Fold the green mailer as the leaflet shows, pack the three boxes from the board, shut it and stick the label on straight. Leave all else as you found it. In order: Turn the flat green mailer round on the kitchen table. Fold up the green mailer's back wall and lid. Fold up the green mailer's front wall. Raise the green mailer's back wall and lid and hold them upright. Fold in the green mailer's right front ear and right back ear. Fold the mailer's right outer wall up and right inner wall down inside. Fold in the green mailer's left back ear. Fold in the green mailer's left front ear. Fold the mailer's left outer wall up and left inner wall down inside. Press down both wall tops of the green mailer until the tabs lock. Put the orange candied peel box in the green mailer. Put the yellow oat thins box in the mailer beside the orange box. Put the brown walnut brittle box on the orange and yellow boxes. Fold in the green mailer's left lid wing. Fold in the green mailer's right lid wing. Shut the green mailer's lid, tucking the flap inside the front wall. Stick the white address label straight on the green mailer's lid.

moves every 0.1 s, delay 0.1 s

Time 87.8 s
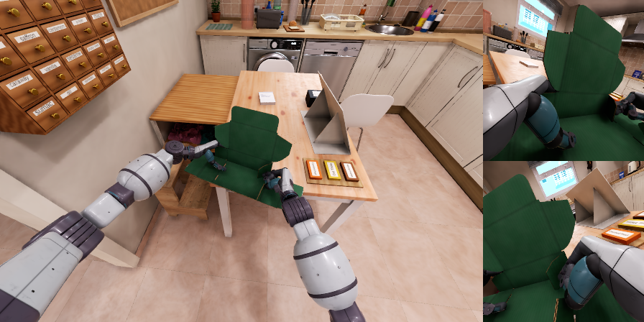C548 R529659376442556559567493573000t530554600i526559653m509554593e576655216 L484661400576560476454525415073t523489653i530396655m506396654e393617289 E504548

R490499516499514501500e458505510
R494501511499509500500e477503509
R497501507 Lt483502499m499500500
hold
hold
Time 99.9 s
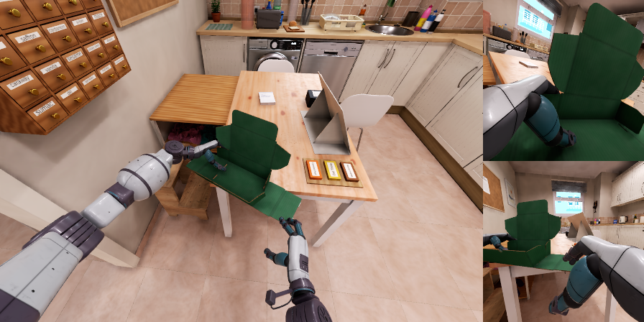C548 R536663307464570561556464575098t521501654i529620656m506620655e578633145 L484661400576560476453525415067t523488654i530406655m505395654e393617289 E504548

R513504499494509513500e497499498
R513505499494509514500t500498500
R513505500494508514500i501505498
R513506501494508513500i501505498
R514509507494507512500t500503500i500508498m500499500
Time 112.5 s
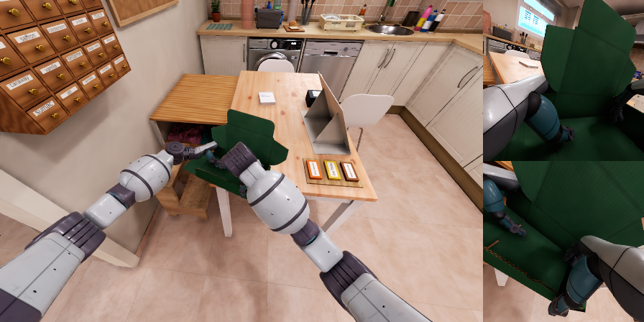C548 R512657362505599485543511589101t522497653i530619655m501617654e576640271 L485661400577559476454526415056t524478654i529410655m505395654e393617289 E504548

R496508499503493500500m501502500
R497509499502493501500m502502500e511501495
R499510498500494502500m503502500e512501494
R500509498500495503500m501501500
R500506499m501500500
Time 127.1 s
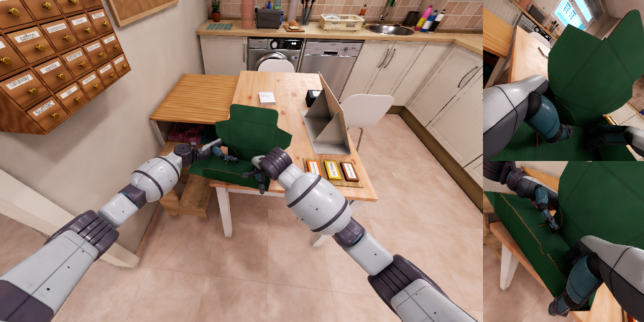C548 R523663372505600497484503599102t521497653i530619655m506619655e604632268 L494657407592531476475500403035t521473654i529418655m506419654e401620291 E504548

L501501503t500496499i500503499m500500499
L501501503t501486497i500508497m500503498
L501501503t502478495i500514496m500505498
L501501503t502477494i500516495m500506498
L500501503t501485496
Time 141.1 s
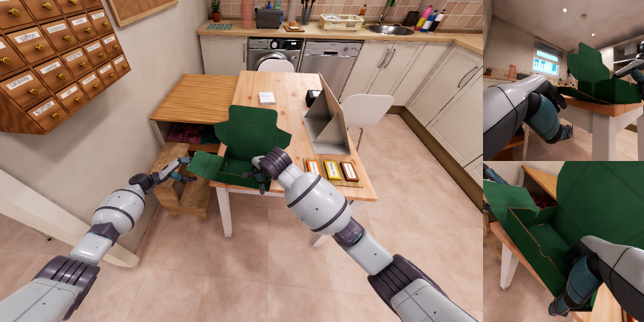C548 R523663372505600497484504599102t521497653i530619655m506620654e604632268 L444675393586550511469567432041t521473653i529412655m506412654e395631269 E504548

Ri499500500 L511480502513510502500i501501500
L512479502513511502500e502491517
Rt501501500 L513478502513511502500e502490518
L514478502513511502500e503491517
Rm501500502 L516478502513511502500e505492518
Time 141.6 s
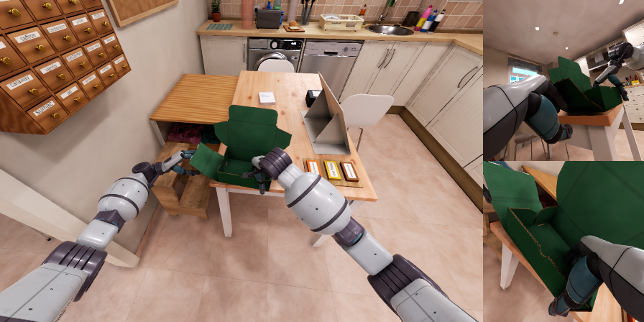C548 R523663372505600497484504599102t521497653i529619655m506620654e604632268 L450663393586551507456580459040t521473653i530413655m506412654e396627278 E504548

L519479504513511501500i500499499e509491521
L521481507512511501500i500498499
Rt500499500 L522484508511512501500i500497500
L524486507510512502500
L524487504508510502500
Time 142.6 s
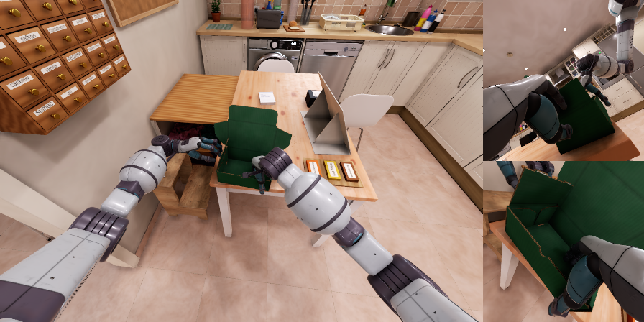C548 R523663372505600497485504599103t522496653i529619655m506619654e604632268 L473647394582557494443582504039t521473653i529415654m506412654e407619295 E504548

L518501497500504503500i501493501
L510503499i501495501
L503503501500500501500
hold
Rt499502500 Li500502499m500500501
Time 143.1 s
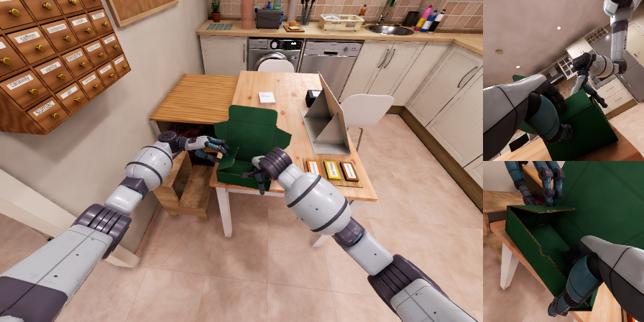C548 R523663372505600497484504599104t522496654i529619655m506620654e604632268 L478646392579560491440580507042t521473653i530408655m506412654e408619296 E504548

L503503501500500505500i500503499
Rm500499502 L506504500501500512500i500504499
L507504500502500516500i500502500
L508504500502499518500t500498500
L508504500502499518500t501495500i500502500m500501500
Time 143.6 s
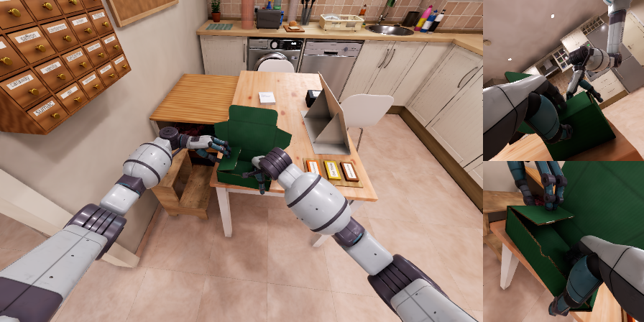C548 R523663372505600497484504599102t521497654i529619655m506620655e604632268 L480647392568573493427568509040t521472653i530412654m506412654e403617296 E504548

Rt500501499 L507504500502500517500e486487504
Rt501501499 L508505500502500517500i500502500m500502500
L508506500502500518500t501497500m500501500
Rt500499500 L508507500501500517500t501498500i500499500
L508508500501500517500t501499500m500499501
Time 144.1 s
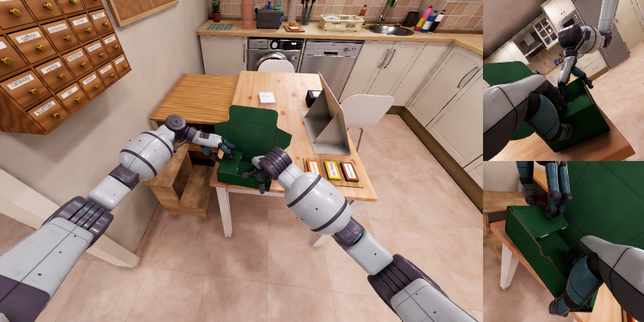C548 R523663372505600497485504599101t521498653i529619655m505619655e604632268 L482649392540592497409540510037t521471653i530414654m506414654e397610299 E504548

Rm501500501 L508510500501501517500
L508511500501501517500t501499500i500499500
L507513500502502518500
L506515500502503518500i500499500
Ri501500500 L504512500501502513500
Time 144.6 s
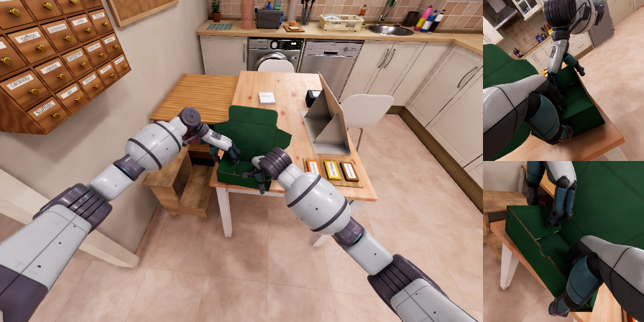C548 R523663372505600497484504599102t521497653i529619655m506620654e604632268 L484654391508600500401508513042t521475654i530412654m506412655e399604305 E504548

Rm501499502
hold
Rt500499500
hold
L500505501t501490498i500504499m500502499
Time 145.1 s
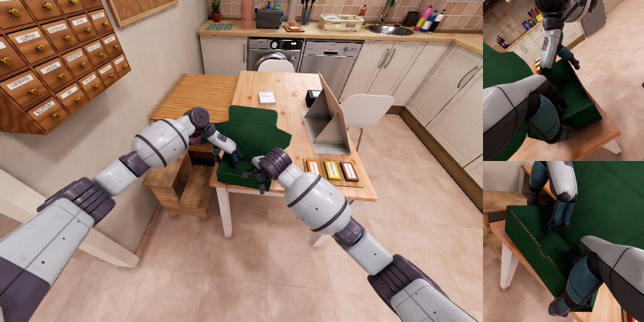C548 R523663372505600497485504599103t521497653i530619655m506620654e604632268 L484655391500600501401500514043t521475654i530412654m506412655e399603306 E504548

L498506501t501484497i500507499m500504499
L497508501t501483497i500507499
Rt501501501 L498508500499501500500i500505499m500505498
L499509500t502486498i500506499m500505499
L499509500t502486498i500506499m500505499
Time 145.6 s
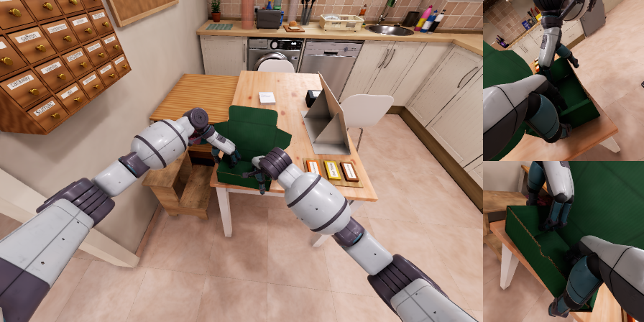C548 R523663372505600497485504599103t521496653i530619655m506619654e604632268 L483657391499600501401499515031t520468652i530418654m506415654e399603306 E504548

L499509500499501499500t503486497i500507499m500504499
Rt500502500 L499508500t503484496i500506498m500504499
Rm501499502 L500508500500502499500t503484496i500507498m500504499
L500508500500503500500t502484496
L499508501499503500500t502484496i500506499m500503500
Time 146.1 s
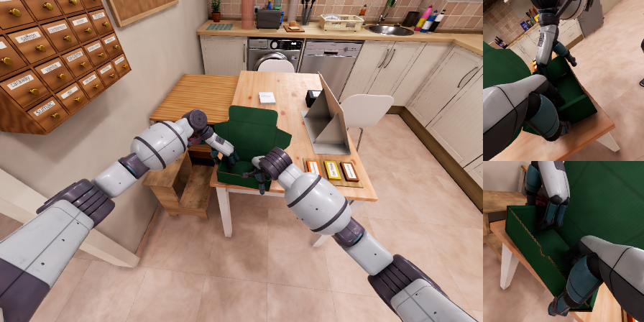C548 R523663372505600497485504599102t522497653i530619655m506620654e604632268 L481659391500600501401500517020t521462652i530423652m506421652e399604306 E504548

L499509501t502483496i500508499m500504500
L499510501499502500500t502483495i500509498m500505499
Rt499500500 Lt502482495i500510497
Rm500498502 Lt502481495i499510497
Lt502481494m501505498
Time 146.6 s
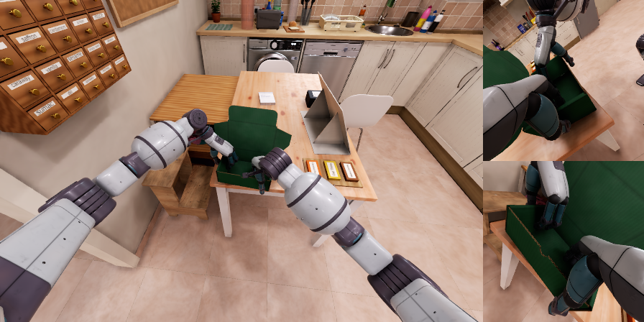C548 R523663372505600497485504599102t522497653i530619655m506620654e604632268 L481659392500600501402500520018t522461652i530423653m505422653e400604307 E504548

hold
hold
Rm501497502
hold
Rt500499500 L500510500499500500500
Le499500500
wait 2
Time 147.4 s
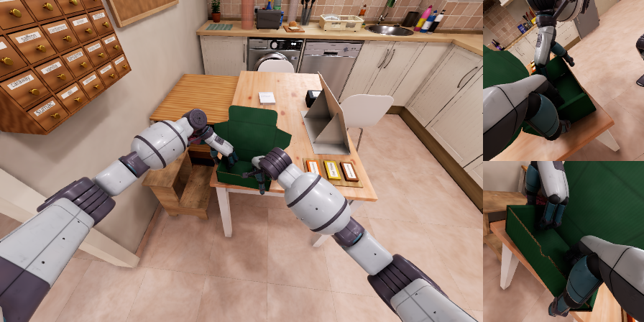C548 R523663372505600497484504599103t521496653i530619655m506620655e604632268 L481659392500600501402500520018t521461652i529423653m506422653e399603307 E504548

Lt501482495
Rt500501500 L501511500499499500500t501492498i500505499m500502499
Rm501497502 L502511500499498500500t501500500i500500501m500500501
L502512500499498500500t500501500i500499500m500499500
L502510501499497500500i500499500
L502507501i500499499m500499499
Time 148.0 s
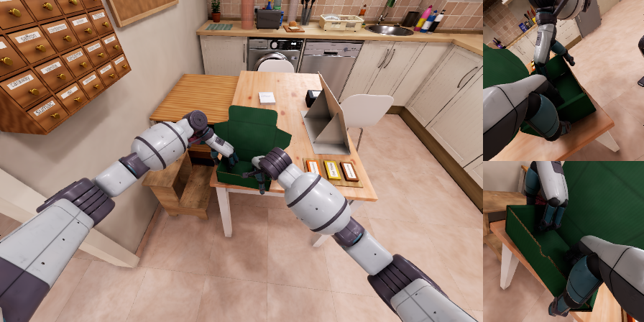C548 R523663372505600497484504599102t521497653i530619655m506619655e604632268 L481661391500600500401500517023t521465652i529422653m506421653e399604306 E504548

L502506501500498500500t500499499i500498500m500498500
L502506501i500497500m500497500
L502506501t501498499
Li500498500m500498500
Rm501498501
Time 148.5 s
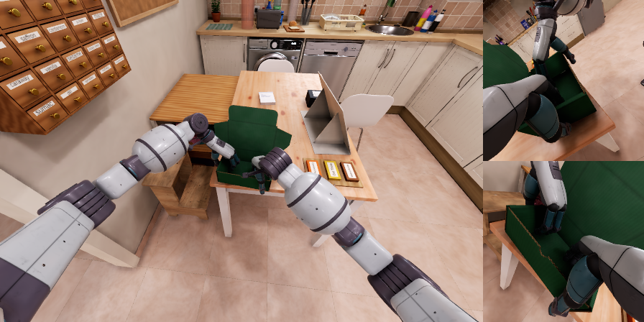C548 R523663372505600497485504599102t521496653i530619655m506619655e604632268 L482663391500600500401500514029t521467652i529419653m506418653e399605305 E504548

Rt501501500 Lt501496499
Lt501495499m500501500
R500512498 Lt501502501i501497501m500497502
R500509498 L500502501i501496501
R500505498 Lt501493499i500502500m500501500
R500502499t499500500 L499503501t501482496i500509498m500505498
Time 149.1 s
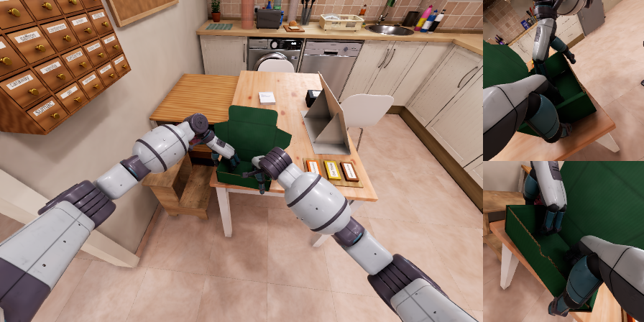C548 R523663372505600496484505599102t522497653i530619655m506620654e604632268 L482663391500600500401500514034t522469653i530416654m506415654e399605305 E504548

R500500499497500500500m500497501 Lt502476494i500514497m500507498
R500499500498502499500 L498502501t502478494m500506498
R501497501498504498500 Lt502480494i500512497m500506498
R502497502499506498500 Li499513496m500507498
R504498502499508498500m499500500 L498502500
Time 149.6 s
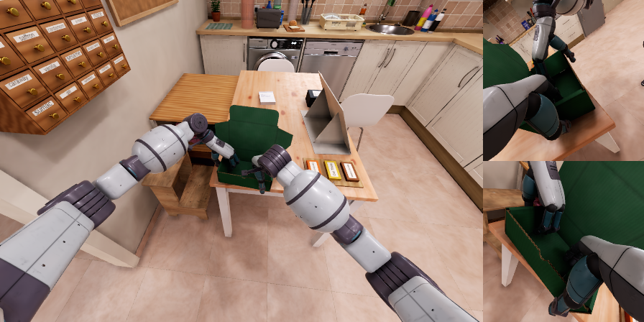C548 R523661371507600493488507599101t521497653i530619655m507617656e602632269 L482663390500600500401500514020t522460652i530421653m506419653e399605304 E504548

R506499501499511497500 Lt501483495i499513497m500507499
R507499502499512497500m498500499
R504501501500508498500m498500499 Lt501484495i500512497m500506499
Rm498501499 Lt501483494i500513496m500507498
hold
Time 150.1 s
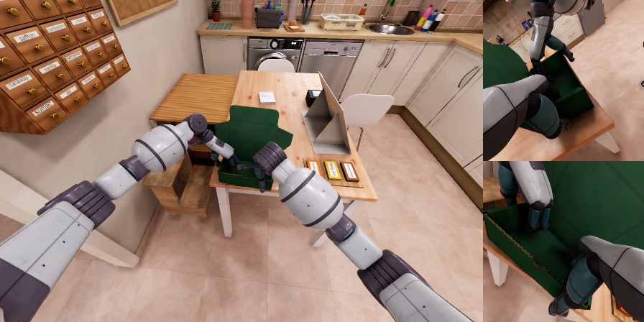C548 R526661372509599491504509600101t521497653i530619655m506618655e598633270 L481663391501600500401501514013t522457651i529424653m506423653e399605304 E504548

R500500500500501500500t500499500
Rm499501500 Lt501483495
hold
Li500510497m501505498
Rt500501500 Li500511497m501506498
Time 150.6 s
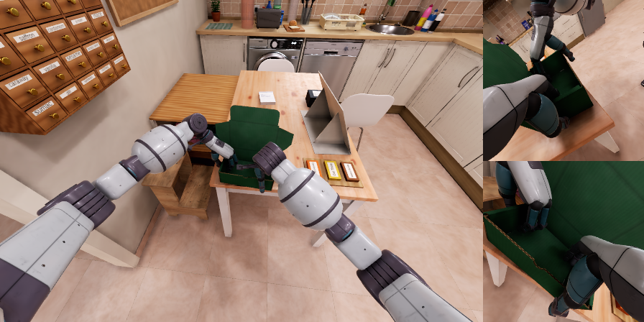C548 R526661372508599491505509599103t521496653i530619655m505619655e598633270 L481663391500600500401500514005t522452651i529428652m506426652e399605304 E504548

Lt500486495
R503501500m500501499 L500503500t500485495
R506501501 L499506500
R507501501 L499507500
R507500501500502499500 L499509500t500484494i500511496m500506498
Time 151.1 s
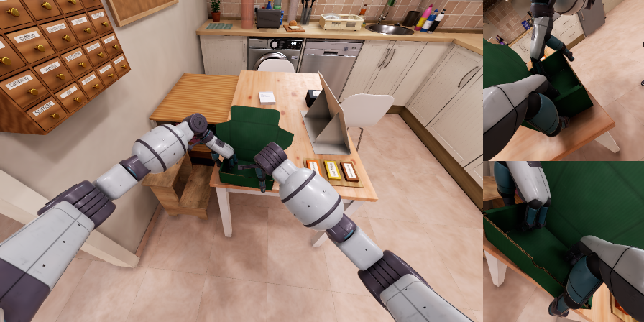C548 R527661373508599491505508600102t521497653i530619655m506620654e599633270 L481663391500600500401500514005t522453651i529429653m506427652e399605305 E504548

R507501501500504499500 L498509500
R507500501500504499500 L497509500
R507500500500505499500m499500501 L496509501
R509500500500506498500
L496509501t502482493
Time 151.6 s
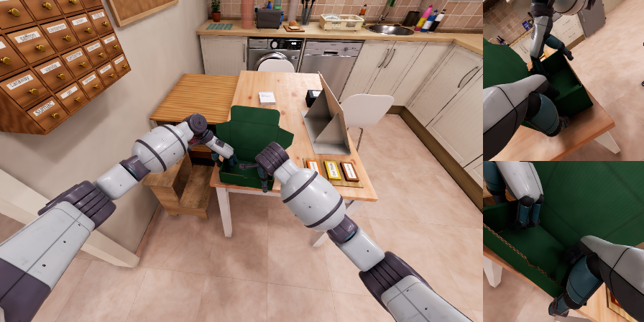C548 R530660372509599491511508599103t521497653i530619655m510621654e599633270 L481663391501600500401501514004t522452651i530428653m506427653e399605305 E504548

Rm496498501
Rm493498500
hold
Rm492498500
Rm493497500
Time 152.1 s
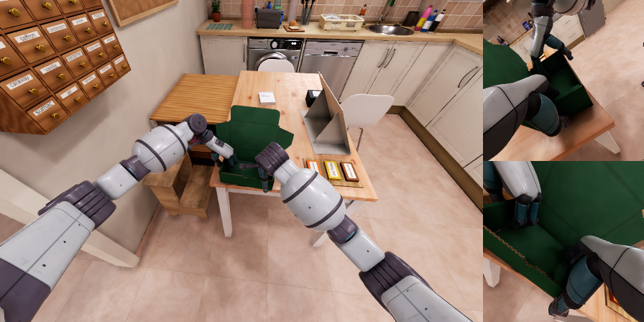C548 R530660372509599491511508599103t521497653i530619655m509621654e599633270 L481663391501600500401501514004t522452651i530428653m506427653e399605305 E504548

Rm493497500
Rm493497500
Rm493497500
Rm493496500
hold
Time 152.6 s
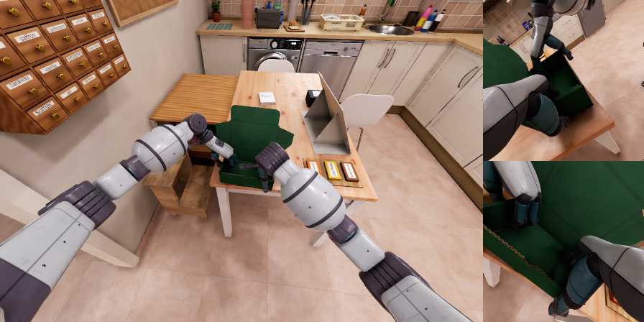C548 R530660372509599491511508599103t521497653i530619655m506620655e599633270 L481663391501600500401501514004t522452651i530428653m506427653e399605305 E504548

hold
hold
hold
R506501501500504499500t500501501
R508501500500505499500m496496500
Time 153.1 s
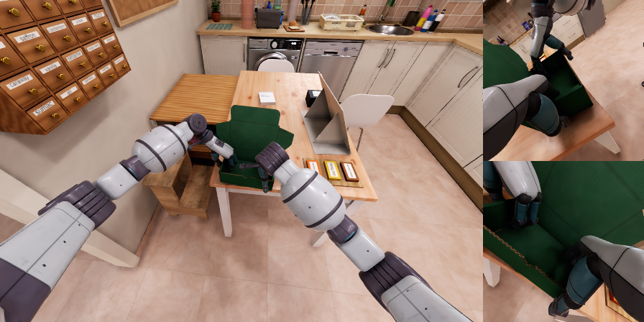C548 R531660372509599491512508599103t522496653i530619655m505620655e599633269 L481663391501600500401501514004t522452651i530428653m506427653e399605305 E504548

R508501500499505498500
R508501500499505498500
R509500500m497496500
R510500500500505499500t499503500
hold
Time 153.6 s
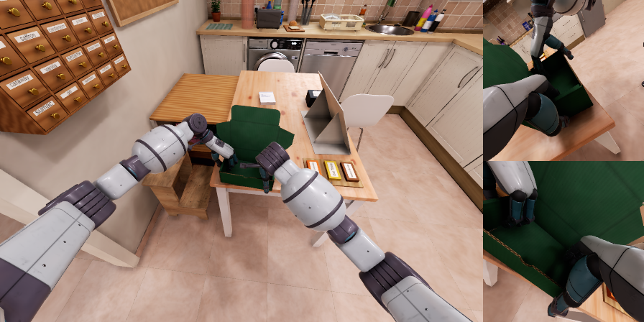C548 R533660371510599490516508598104t522495654i530619655m507620655e600633269 L482663391501600500401501514004t523451651i530428653m506426653e400605305 E504548

Rt499503500
Rt498503500
Rm494496500
R507501501
R507503500499504500500m493496499
R508505500498505502500
R508506500498505502500
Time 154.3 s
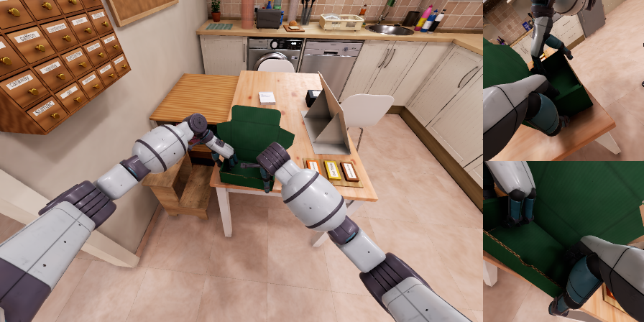C548 R533660372508599490516509598102t521497653i530619655m507620654e600634269 L482663391502600500401502515004t522451651i530427653m506426653e400605305 E504548

R508506499498505501500t499501500
Rm492495501
R508506500m492495501
hold
Rm492495501
hold
Rt499500500m491494501
R508506500498505501500
R505505500499502501500m491494501
